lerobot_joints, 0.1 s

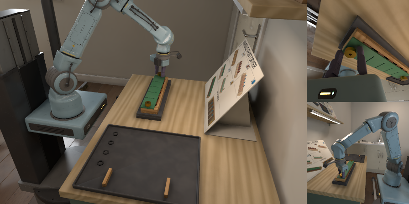R joints -51 29 -35 104 4 63 120, 495 206 68, 0 0 -100, 77 -64 0, 37. Torso joints 354. Base. Camera 655 -872 575, -16 84 -53, 98 20 2
{"j1.pos": -50.9, "j2.pos": 28.9, "j3.pos": -35.1, "j4.pos": 104.3, "j5.pos": 3.6, "j6.pos": 62.5, "j7.pos": 119.6, "grip.pos": 52, "t1.pos": 353.6, "forward.pos": 0.0, "left.pos": 0.0, "turn_left.pos": 0.0}

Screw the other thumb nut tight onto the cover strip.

{"j1.pos": -45.6, "j2.pos": 28.2, "j3.pos": -27.0, "j4.pos": 102.8, "j5.pos": -1.1, "j6.pos": 61.9, "j7.pos": 96.9, "grip.pos": 52, "t1.pos": 353.6, "forward.pos": 0.0, "left.pos": -0.2, "turn_left.pos": 0.0}
